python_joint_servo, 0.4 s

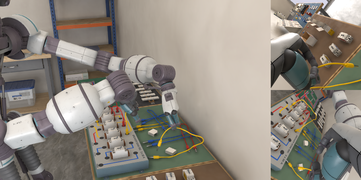R joints 66 39 -46 86 101 -79 -88, 735 -136 281, 37 25 -89, -43 90 7, 12, tips 24 36 133, 26 81 135, 8 55 93. L joints 74 18 -62 62 77 -58 -46, 878 -26 184, 26 2 -97, -26 96 -5, 0, tips 24 -51 135, 28 -66 136, 9 -55 80. Torso joints 568. Base. Camera 1005 -1167 843, -24 89 -38, 97 24 -4
right.servo_j([1.145, 0.678, -0.801, 1.501, 1.758, -1.379, -1.527])
right.gripper.move(0.012)
right.move_thumb(0.024, 0.036, 0.133)
right.move_index(0.026, 0.081, 0.135)
right.move_middle(0.008, 0.055, 0.093)
left.servo_j([1.292, 0.306, -1.079, 1.076, 1.340, -1.005, -0.810])
left.gripper.move(0.000)
left.move_thumb(0.024, -0.051, 0.135)
left.move_index(0.028, -0.066, 0.136)
left.move_middle(0.009, -0.055, 0.080)
torso.move(0.568)
base.move(0.000, 0.000, 0.000)

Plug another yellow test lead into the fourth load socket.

right.servo_j([1.144, 0.678, -0.801, 1.500, 1.758, -1.379, -1.528])
right.gripper.move(0.011)
right.move_thumb(0.023, 0.036, 0.133)
right.move_index(0.025, 0.081, 0.135)
left.servo_j([1.366, 0.342, -1.048, 1.172, 1.365, -1.152, -0.549])
left.move_thumb(0.028, -0.075, 0.118)
left.move_index(0.033, -0.043, 0.119)
left.move_middle(0.009, -0.056, 0.078)
